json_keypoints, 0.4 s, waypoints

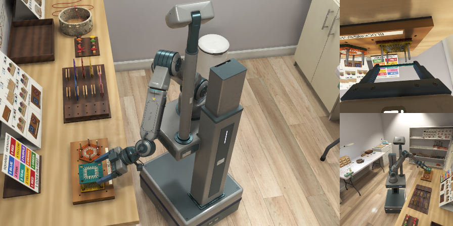R -115 615 98, 34 80 -50, -92 40 0, 95. Base. Camera -1066 977 1458, 56 -42 -71, -56 -82 4
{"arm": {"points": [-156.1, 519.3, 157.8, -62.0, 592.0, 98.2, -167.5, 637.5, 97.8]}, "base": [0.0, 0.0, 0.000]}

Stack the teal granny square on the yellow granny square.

{"arm": {"points": [-155.3, 519.6, 131.7, -65.8, 594.8, 72.5, -162.3, 636.3, 72.7]}, "base": [0.1, 0.1, 0.000]}
